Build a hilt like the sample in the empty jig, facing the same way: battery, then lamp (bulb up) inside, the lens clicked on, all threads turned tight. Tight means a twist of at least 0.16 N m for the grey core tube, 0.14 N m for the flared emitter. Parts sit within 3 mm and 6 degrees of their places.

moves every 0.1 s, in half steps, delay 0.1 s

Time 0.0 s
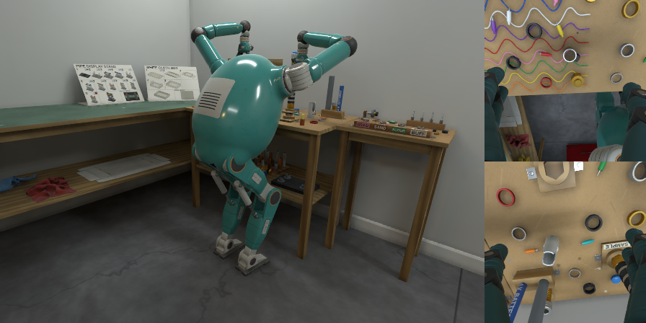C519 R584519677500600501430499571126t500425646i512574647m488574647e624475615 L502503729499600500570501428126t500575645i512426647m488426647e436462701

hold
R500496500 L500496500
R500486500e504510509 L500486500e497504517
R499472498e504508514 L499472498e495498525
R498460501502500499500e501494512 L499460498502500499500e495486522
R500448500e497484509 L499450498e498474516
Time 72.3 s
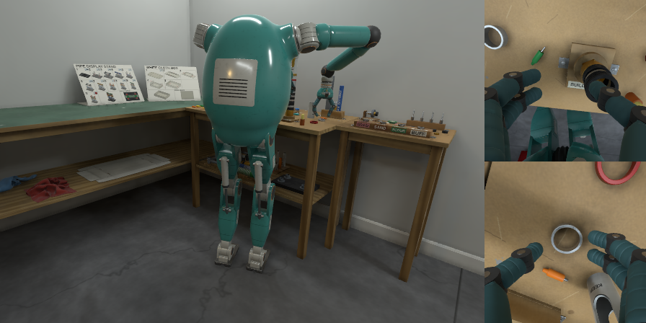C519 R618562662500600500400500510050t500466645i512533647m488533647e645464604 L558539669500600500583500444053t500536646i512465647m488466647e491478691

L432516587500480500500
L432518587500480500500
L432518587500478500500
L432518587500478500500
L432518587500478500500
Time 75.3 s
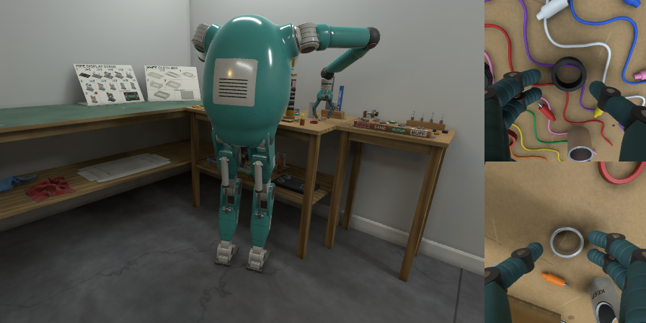C519 R618565662500600500400500510050t500466645i512533647m488533647e645466605 L491561754500600500600500506053t500536646i512465647m488466647e445486698

R499510502
R500510500
R501510498
R501510498
R500510500
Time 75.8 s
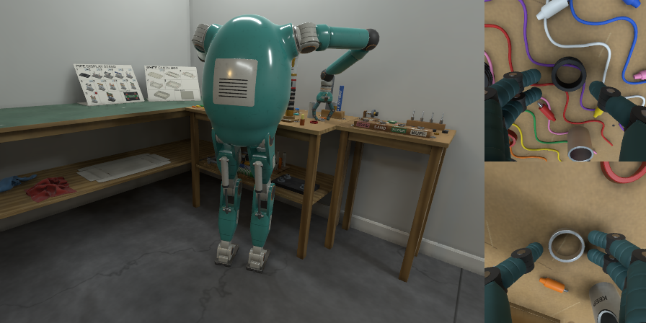C519 R618568662500600500400500510050t500466645i512533647m488533647e645467606 L491561754500600500600500506053t500536646i512465647m488466647e445486698

R502510501
R500500500
hold
hold
hold
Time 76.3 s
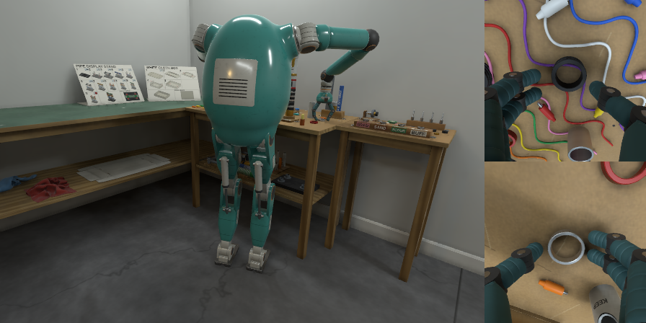C519 R618568662500600500400500510050t500466645i512533647m488533647e645468606 L491562754500600500600500506053t500536646i512465647m488466647e445486698

R502500501
hold
R501500503
R501500503
R501500503t500505500i500493500m500495500
R501500503i500490500
Rt500505500i500495500m500495500
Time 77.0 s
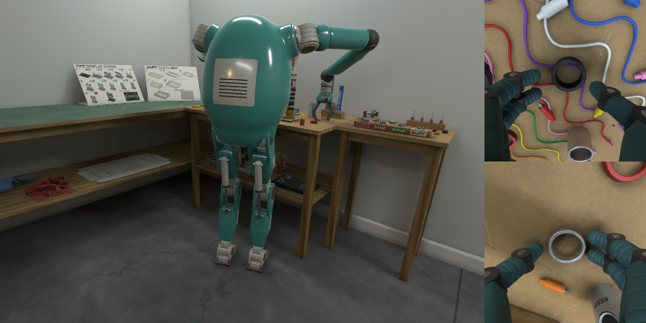C519 R619568662500600500400500510048t500467645i512532647m488532647e645468606 L491561754500600500600500506053t500536646i512465647m488466647e445486698

Rt500505500i500495500m500495500
Rt500505500m500495500
Rt500501500i500499500m500499500
Rt500503499i500496499m500498499
Rt500506498i500494498m500497498
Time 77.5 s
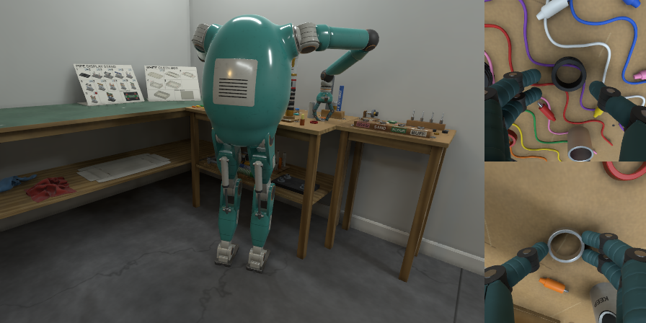C519 R619568662500600500400500510037t500472646i512526647m488527647e645468607 L491561754500600500600500506053t500536646i512465647m488466647e445486698

R500492500
R496474500t500507498i500494498m500496499
R485456497500504500500i500494499
R463442495500510500500m500496500
R441436493500516500500i500493499
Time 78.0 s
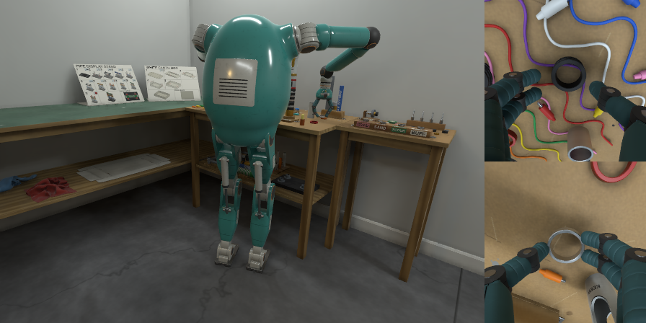C519 R616562662500600500401500512035t500473645i512525646m488525646e645465605 L491561754500600500600500506053t500536646i512465647m488466647e445486698

R426436493500522500500t500507498
R420440491500526500500m500495499
R416444491500528500500
R417444489500528500500t500508498e482476536
R417444489499528502500
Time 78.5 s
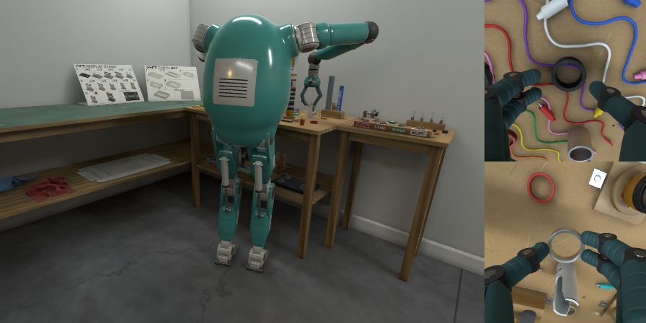C519 R596545659500600500406500533035t500473645i512525647m488525646e644459608 L491562754500600500600500506053t500536646i512465647m488466647e445486698

R417446489499526502500
R417452489498526499500
R423464491500524500500
R435488494500518500500
R453512496499512502500
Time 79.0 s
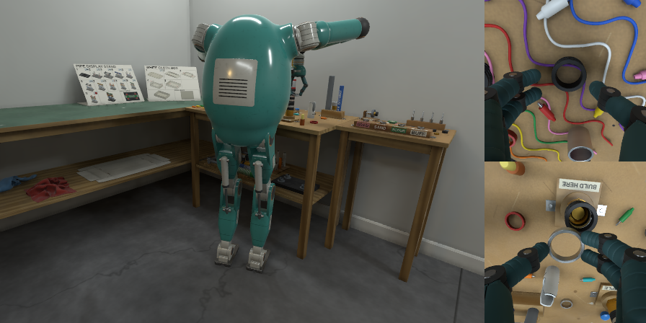C519 R574533657501600500416500554035t500473645i512525647m488525646e637454620 L491562754500600500600500506053t500536646i512465647m488466647e446486698

R473530497499506502500
R489532498
R498518499
R500506500
hold
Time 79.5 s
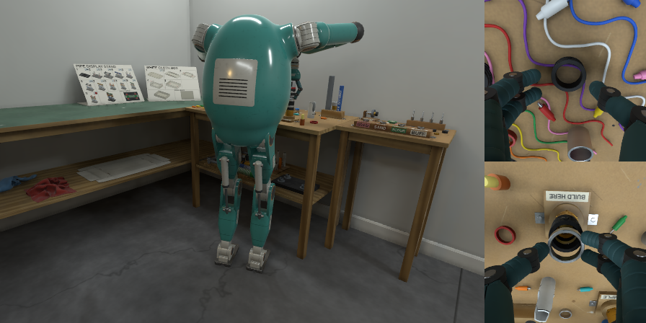C519 R569539656500600500418500557035t500473645i512525647m488525646e634458627 L491561754500600500600500506053t500536646i512465647m488466647e446486698

hold
R501508498 L505516503
R501516498e497502505 L509530504
R500518500 L508536503
R499514502 L502530501
L500520500
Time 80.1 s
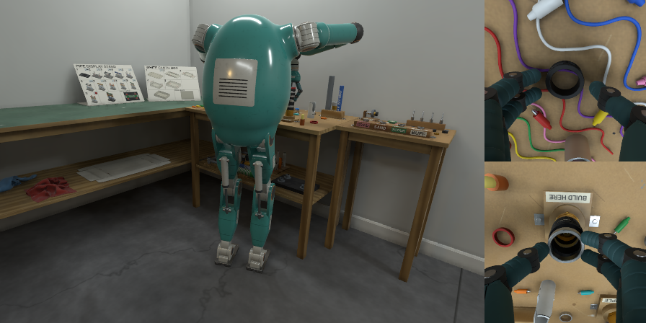C519 R569541656500600500418500557035t500473645i512525647m488525646e634459627 L492566754500600500600500506053t500536646i512465647m488466647e449489698

hold
hold
Rt500506499i500494499m500497500 Lt500496500i500504500m500504500
Rt500502500i500498500m500499500 Lt500495500i500505500m500505500
Rt500499500i500501500m500501500 Lt500495500i500505500m500505500
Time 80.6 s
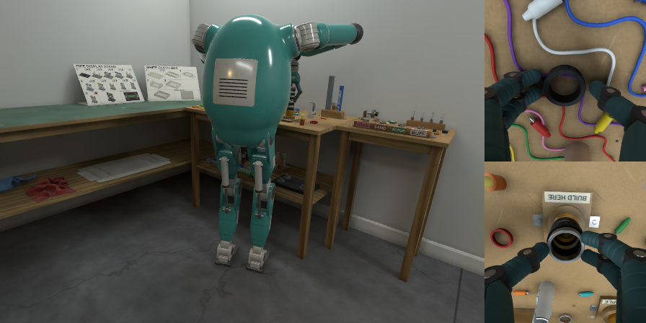C519 R569542656500600500418500557035t500473645i512525647m488525646e634459628 L492569754500600500600500506052t500535646i512466647m488466647e450490697

Rt500498500i500502500m500502500 Lt500494500i500505500m500505500
Rt500497500i500503500m500503500 Lt500495500i500505500m500505500
Rt500496500i500504500m500504500 Lt500497499i500502499m500502499
Rt500498500i500504500 Lt500495498i500503499m500505499
Rt500498500 Lt500491497i500506498m500507498
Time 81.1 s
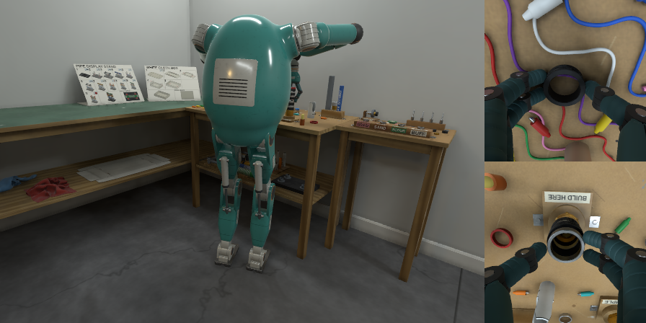C519 R569542656500600500418500557042t500470646i512528647m488529647e634459628 L492569754500600500600500506040t500529646i512472647m488472647e449490697

R500498500 L500496500i500506499
R500482500 L502484497i500506499m500508498
R501464503 L508468491
R506466523500504500500 L524458470500502500500
R515480547500508500500t500498500i500502500m500503500 L542460446500506500500m500507499
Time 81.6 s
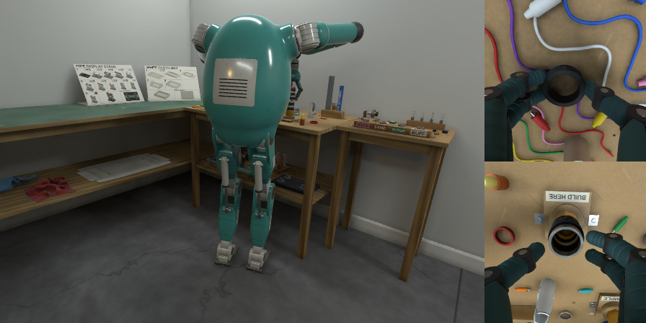C519 R569539656500600500418500557046t500468645i512531647m488530647e634457627 L493565754500600500600500506038t500528645i512473646m488472646e448488698

R523498572500518500500 L554462430500510500500
R526512586500528500500m500502500 L559466424500512500500
R527522587501534498500 L563470421500516500500
R528524582501538498500e482516529 L564474420498520499500
R530524579501538498500e481514526 L565474418498522499500
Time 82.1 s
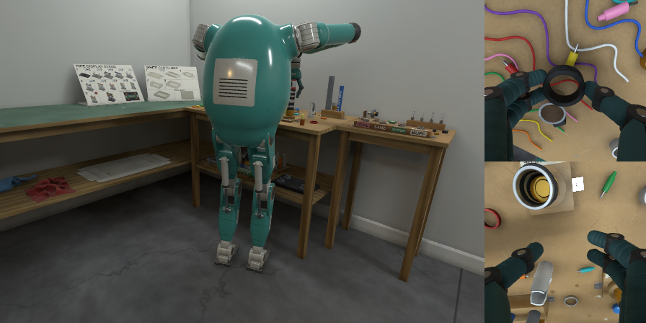C519 R575538675500600499430500572049t500466645i512532647m488533647e631459631 L507556735500600501600500497038t500528645i512473646m488472647e444483698

R534524577503538499500e482518524 L564476415497520501500
R540526571503538499500e485520519 L563474417499520502500
R548528566500538500500 L565476418500520500500
R553524565500538500500 L565474418500520500500
R556524560503536499500 L565476418498520499500
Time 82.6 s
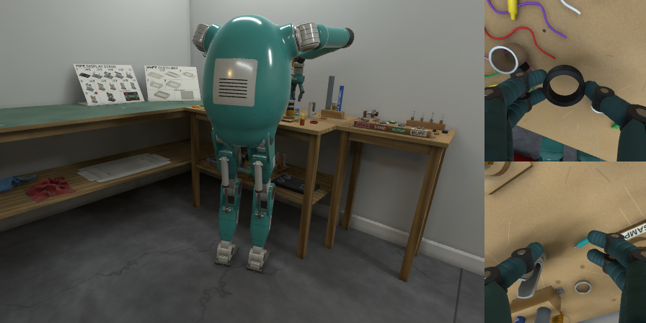C519 R585545695500600499460501592049t500466645i512532647m488533647e627464637 L524549713500600500597501477038t500528645i512473646m488472647e452481699

R561526556503536499500 L564476415498522499500
R565524551501538498500 L564474415500522500500
R568524546501538498500 L566474416500520500500
R571526545503536499500 L565476418498520499500
R574534548503534499500 L563476417498520499500
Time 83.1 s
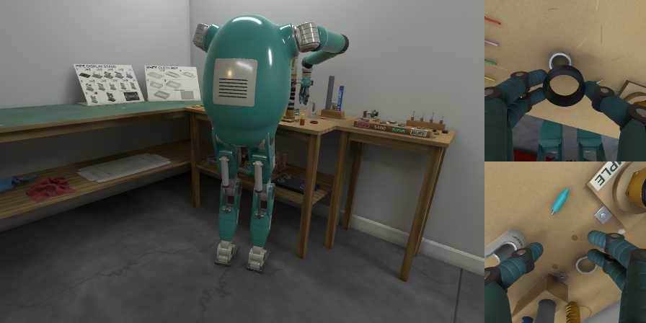C519 R602552709500600499494501600049t500466645i512532647m488533647e623471641 L541542691500600500591500459038t500528645i512473646m488472647e468479698

R572538547501530498500 L563476417500520500500
R557540534501518498500 L564476415500520500500
R535534523501508498500 L563480417500518500500
R517522511 L563484417498514499500
L561490420498510499500
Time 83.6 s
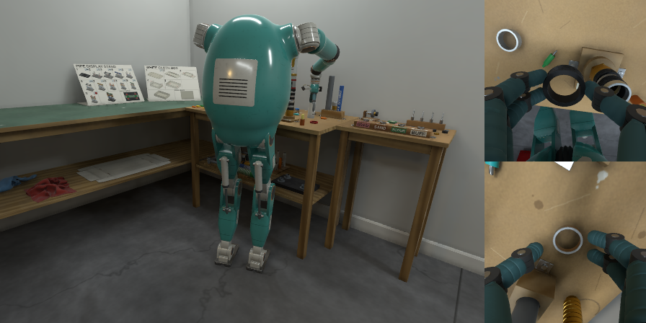C519 R617561719500600500515500599049t500466645i512532647m488533647e614482647 L558536669500600500582500443038t500528645i512473646m488472647e488476693

L546502439500506500500
L528512461
L513512484
hold
hold
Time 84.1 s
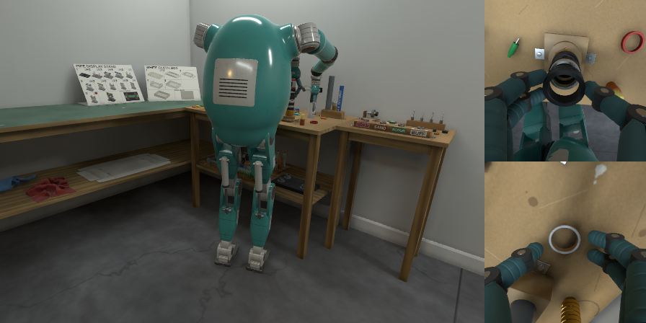C519 R618562719500600500516500599049t500466645i512532647m488533647e613483648 L569537655500600500579500439038t500528645i512473646m488472647e501476685

hold
R502512497 L500508500
R503526495 L500518500
R500532496 L500520500
R501526498 L499516502
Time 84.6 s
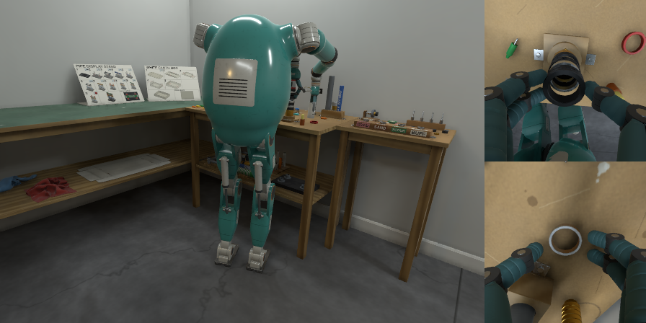C519 R618565719500600500515500599049t500466645i512532647m488533647e613484648 L569538655500600500579500439038t500528645i512473646m488472647e501477685

R501514498
hold
L500500500
R500502500t500504500i500495500m500496500 Lt500494499i500505499m500506499
Rt500505500m500495500 Lt500498500i500502500m500502500
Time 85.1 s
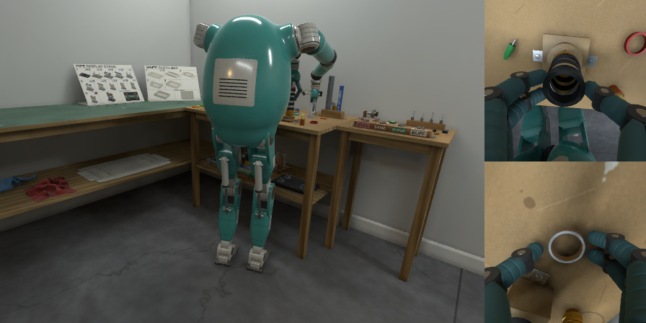C519 R618568719500600500515500599049t500466645i512533647m488533647e612486648 L569540655500600500579500439038t500528645i512473646m488472647e501478685

Rt500505500i500494500m500495500 Lt500501500i500499500m500499500
Rt500505500i500494500m500495500 Lt500502500i500498500m500498500
Rt500505500i500494500m500495500 Lt500503500i500496500m500496500
Rt500501500i500498500m500499500 Lt500503500i500496500m500496500
Rt500504499i500497499m500497499
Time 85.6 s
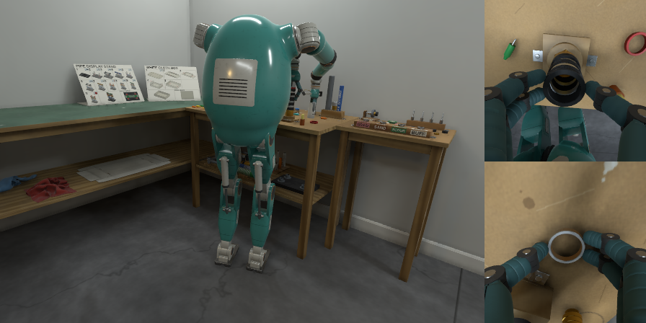C519 R618568719500600500516500599037t500473646i512527647m488527647e612486648 L569541655500600500579500439043t500531645i512471646m488470647e501478685

Rt500507497i500495498m500494498 Lt500502500
R501498498t500509497i500494498m500493498 L500496500i500499500
R500480500i500494499m500493499e507478500 L500478500
R498454499500498500500 L499460502t500501500
R492424490500490500500 L489460510
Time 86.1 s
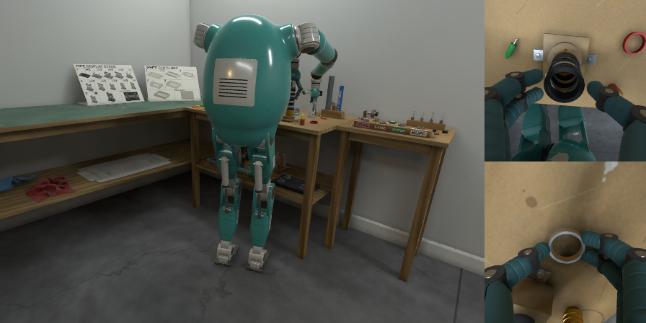C519 R618566719500600500515500599034t500474645i512525646m488526646e613485648 L569538655500600500579500439049t500533645i512468646m488467647e501477685

R484412478499482502500m500493498 L474470521500498500500t500503500i500497500m500498500
R474416467499474502500 L449484543500494500500
R464432456499468502500 L429496562500490500500m500498500
R455448445500464500500e540450459 L417506573499482502500
R450460437500464500500e535456461 L416510572499478502500
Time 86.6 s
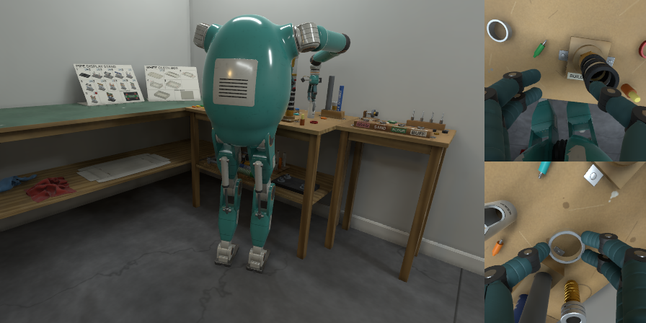C519 R612545710500600500494500600034t500474645i512525646m488525646e624470640 L556532666500600500583500444053t500536645i512465646m488466647e490474692

R448470433499464502500e531466463 L416512572500474500500
R446480432496464502500e526476467 L417514573500470500500
R446480432497464501500e521478471 L417516573500468500500
R446478432499464502500e518478471 L417514573500468500500
R445480431499464502500 L416516572499470502500
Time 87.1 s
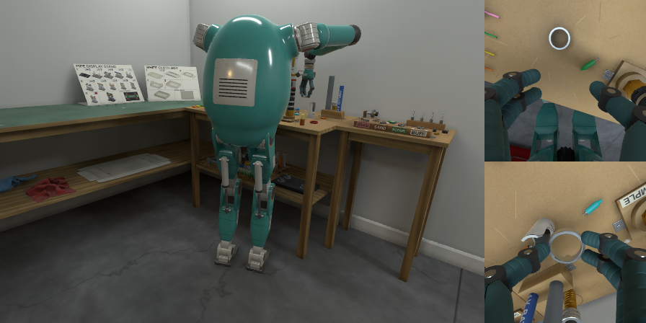C519 R598538692501600500461500592034t500474645i512525646m488525646e632461630 L534536685501600500595499468054t500536645i512465646m488465647e464475699

R445480431499464502500 L416516572499470502500
R446480432499464502500 L416516572502470501500
R447480430497464501500 L416516572502468501500
R447480430498464499500 L416516572500468500500
R445480431500464500500e499480494 L416516572500470500500
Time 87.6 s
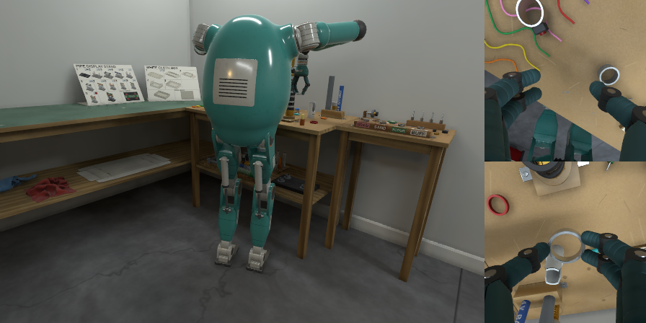C519 R583533674500600500433500574034t500474645i512525646m488525646e636456624 L511540704500600500600500496054t500536645i512465646m488465647e440476699

R442484427499468502500 L416516572500470500500
R442492427497476501500 L417516570500470500500
R456506443497486501500 L416518572500468500500
R474516467499494502500 L418516571502470501500
R488514485 L418518571502470501500
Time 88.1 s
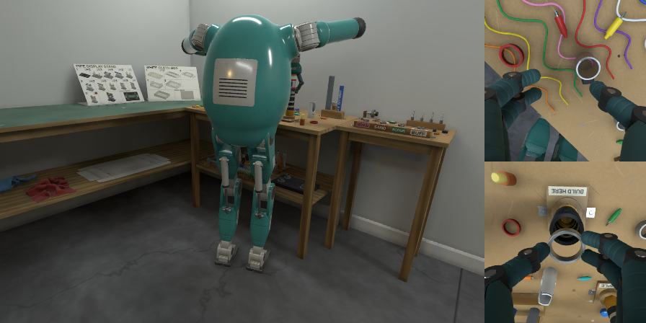C519 R570531657500600500418500557034t500474645i512525646m488525646e635454624 L489545723500600499597500525054t500536645i512465646m488465647e423476693

L417520570500470500500
L417524570500470500500
L421530568502474501500
L426542564502480501500
L433550557500486500500
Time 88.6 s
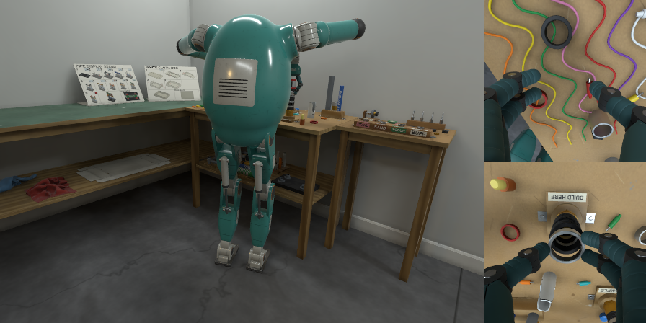C519 R569532655500600500418500557034t500474645i512525646m488525646e635455625 L467551742500600500587500549054t500536645i512465646m488465647e416478690

L453552539
L478544519502498501500
L491526506
hold
hold
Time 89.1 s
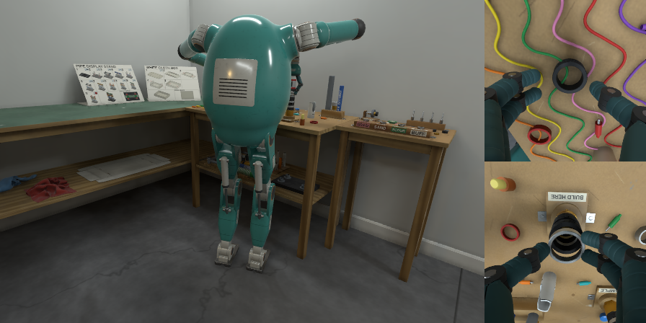C519 R569532655500600500418500557034t500474645i512525646m488525646e635455625 L458562749500600500585500553054t500536645i512465646m488465647e418483690

hold
R502510501 L508514503
R502518501 L513528506
R502520501 L511536505
R500514500 L503532502
R500508500 L500520500
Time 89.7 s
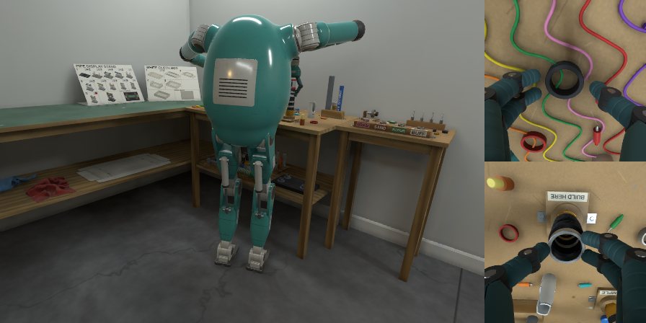C519 R569535656500600500418500557034t500474645i512525646m488525646e635456625 L460566750500600500585500553054t500536645i512465646m488465647e421486691

hold
hold
Rt500506499i500496499m500495499 Lt500496500i500504500m500504500
Rt500502500i500499500m500498500 Lt500490500i500510500m500505500
Rt500499500i500501500m500501500 Lt500495500i500505500m500505500
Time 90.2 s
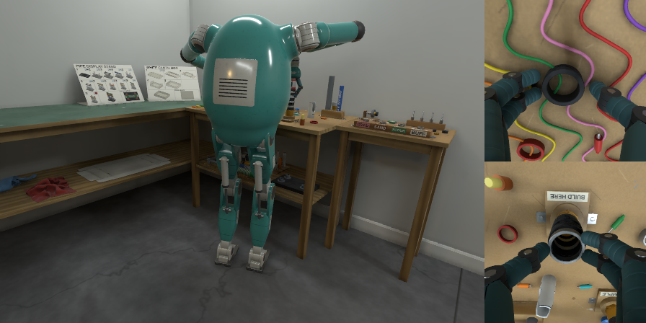C519 R569536656500600500418500557034t500474645i512525646m488525646e635457626 L460569750500600500585500553053t500536645i512466646m488466647e421488691

Rt500498500i500502500m500502500 Lt500495500i500505500m500505500
Rt500497500i500504500m500503500 Lt500501500i500499500m500505500
Rt500497500i500504500m500504500 Lt500497500i500502500m500501500
Lt500494499i500504499m500503499
Rt500498500i500502500 Lt500490498i500507499m500505499
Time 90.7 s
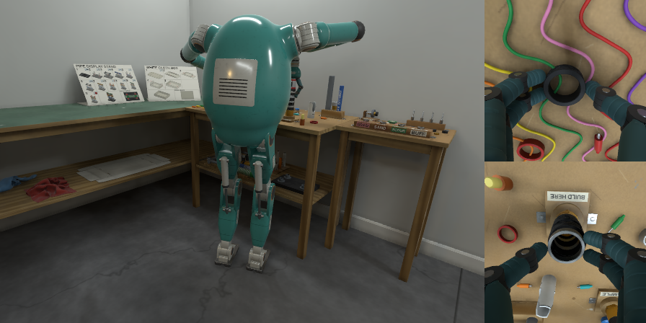C519 R569536656500600500418500557041t500471645i512529647m488529647e635457626 L460569750500600500585500553042t500530646i512471647m488472647e421488691

R500498500 L500498500
R500482500t500499500 L502484497t500491498i500508499m500507499
R502464501t500499500 L510468492
R516450513500498500500 L532456473500504500500m500507498
R536448526500494500500t500501500i500499500m500499500 L555456452500508500500i500508498
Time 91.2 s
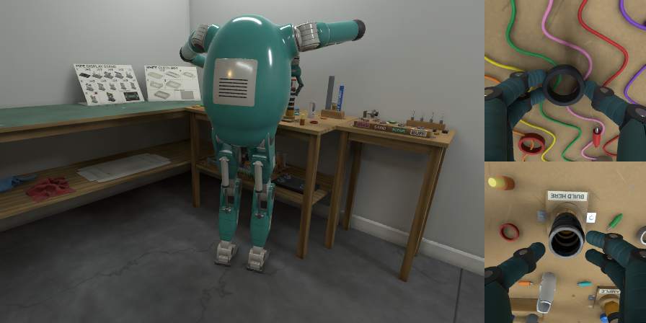C519 R569532656500600500418500557045t500469645i512530647m488531647e635455625 L461565749500600500585500553039t500528645i512472647m488472647e420486691

R556452539500484500500t500501500e516472460 L573458438500514500500
R572458547500476500500e513478461 L579464432500518500500
R581460552500472500500 L583468430498524499500
R581464555500468500500 L582470429497530501500
R581466555498466499500 L582472429500532500500
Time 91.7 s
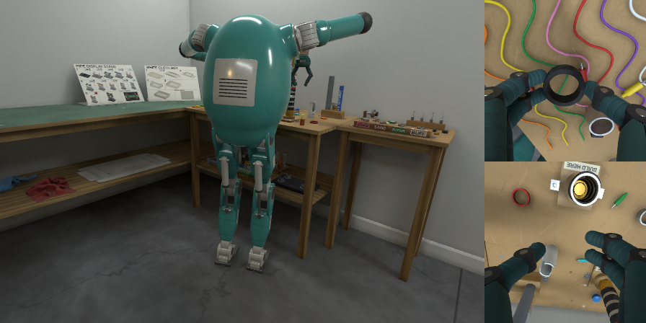C519 R585520666500600500410499543044t500469645i512530647m488530647e638449615 L479555733500600501592500540039t500528646i512472647m488473646e420481692

R580466554500466500500 L584472428500532500500e537488517
R580466554500468500500 L582474429498532499500
R581466555501468498500 L583472430498532499500
R581466555501466498500 L584472428500532500500
R580466554501466498500 L583472427500530500500
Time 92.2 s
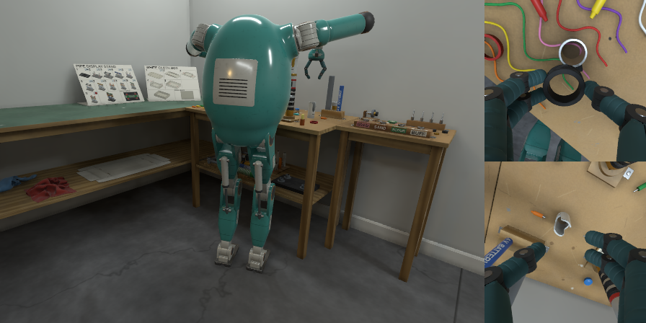C519 R607510681499600500401500515044t500469645i512530647m488530647e639449614 L501548714500600500599500511039t500528646i512472647m488473646e430479696

R581466555501466498500e487494525 L583474427498530499500
R581468555501468498500 L584472428497532501500
R580474554501474498500 L584472428499532502500
R575482550500480500500 L583474427500532500500
R556498539500488500500 L583474427500532500500
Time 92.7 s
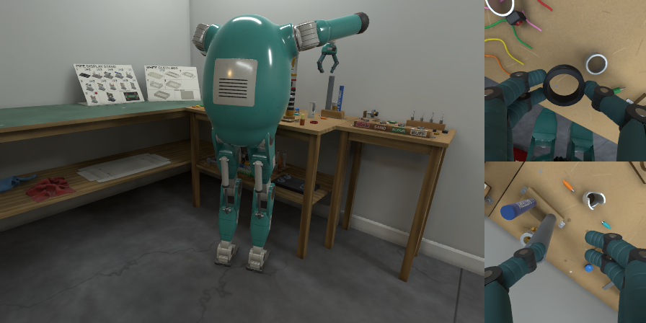C519 R628502695500600500401500486044t500469645i512530647m488530647e635449621 L524540695500600500598500482039t500528646i512472647m488473646e451478699

R533510523501494498500 L583472427498532499500
R515510510 L583472427498532499500
R506504502 L584472425500530500500
L584474425501528498500
L583478427501526498500
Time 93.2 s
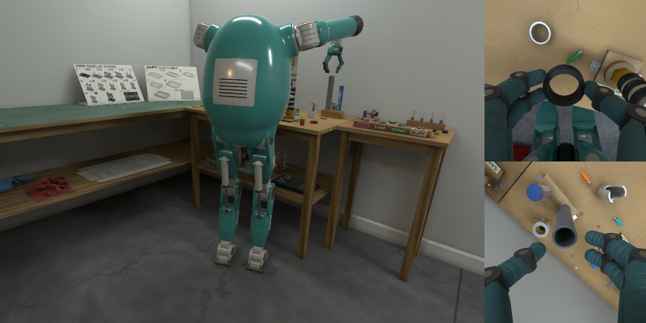C519 R637502701500600500402500480044t500469645i512530647m488530647e632451627 L546533675500600500589500454039t500528646i512472647m488473646e476475697

L582482429500522500500
L578488431498516499500
L561500446498508499500
L540510464
L518510483
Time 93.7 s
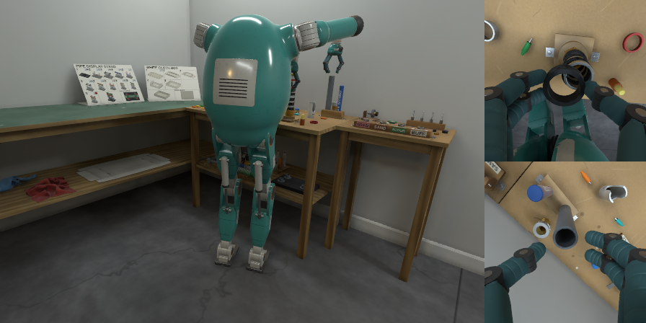C519 R637503701500600500402500480044t500469645i512530647m488530647e633451627 L566529657500600500580500440039t500528646i512472647m488473646e499472687

hold
hold
hold
L500508500
L502516501
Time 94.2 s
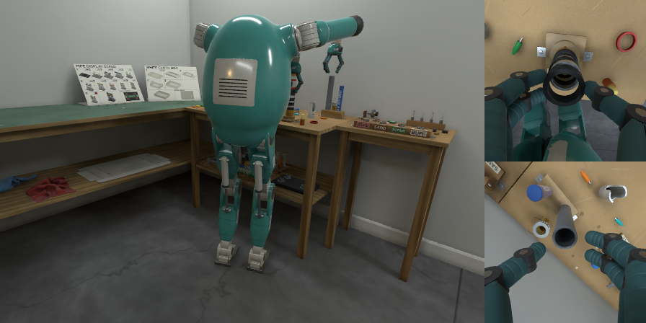C519 R637502701500600500402500480044t500469645i512530647m488530647e633451627 L569530655500600500580500440039t500528646i512472647m488473646e501473685

L502518501
L500514500t500493498i500506499m500504499
L500508500t500498500i500502500m500501500
Lt500501500i500499500m500499500
Lt500502500i500498500m500498500
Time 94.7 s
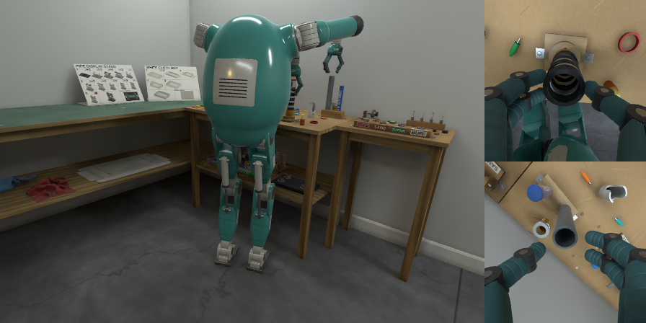C519 R637502701500600500402500480044t500469645i512530647m488530647e633451627 L569534655500600499580499440039t500529646i512472647m488472646e501475685

Lt500503500i500497500m500497500
Lt500504500i500496500m500496500
Li500497500m500497500
hold
L500496500
L500476500
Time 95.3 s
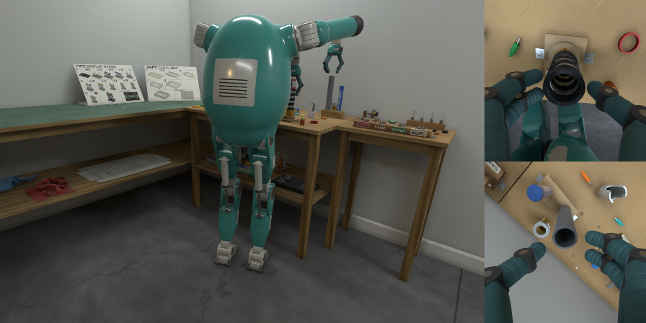C519 R637502701500600500402500480044t500469645i512530647m488530647e633451627 L569534656500600499580500440049t500533646i512467647m488468647e501475685

L496454502
L482446510
L465454521502496501500t500501500i500499500m500498500
L440474538500490500500
L418496550500482500500t500501500
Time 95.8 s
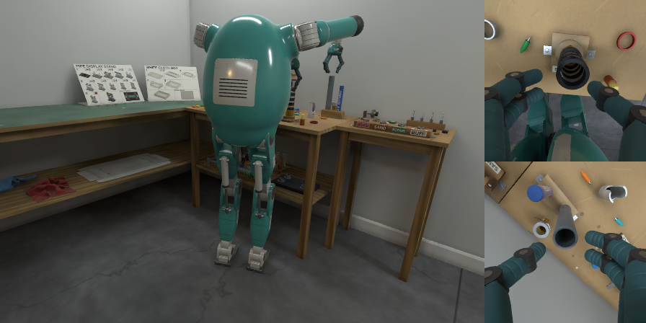C519 R637502701500600500402500480044t500469645i512530647m488530647e633451627 L565524658500600500580500441050t500534646i512467647m488467647e498469688

L407516556500476500500
L407526556499470502500
L408532555499468502500
L410534554500466500500
L410536554500466500500
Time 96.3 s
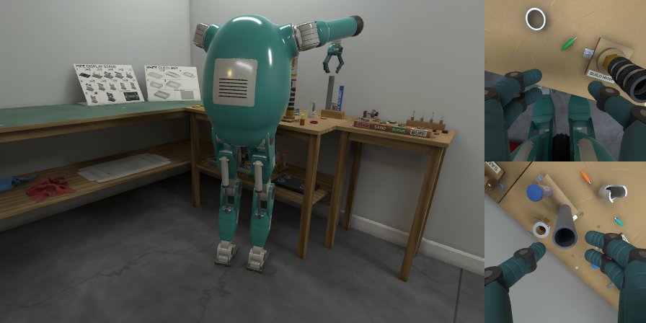C519 R637502701500600500402500480044t500469645i512530647m488530647e633451627 L542527672500600500592500461051t500535646i512466647m488466646e473472698

L410538554500466500500
L409538553499468502500
L410536554499468502500
L408536555500466500500
L409536553500466500500
